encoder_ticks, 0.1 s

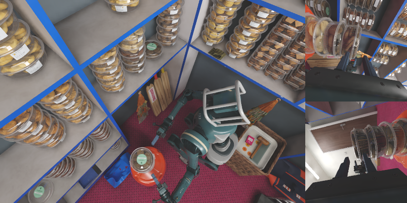R joints 58 -11 -98 81 -121 -5 -91, 270 352 706, -10 99 -2, 1 -2 -100, 41. L joints -23 7 97 101 -63 103 -161, 123 523 709, 97 -25 -1, 1 1 100, 41. Torso joints 138. Camera 118 539 1876, 30 -35 -89, -75 -66 0
2711,1927,929,2972,676,1992,1015,41,1784,2122,3152,3195,1336,3224,221,41,138

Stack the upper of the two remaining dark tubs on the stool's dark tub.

2742,1991,950,3049,689,2014,1023,50,1749,2136,3194,3203,1385,3236,262,50,138
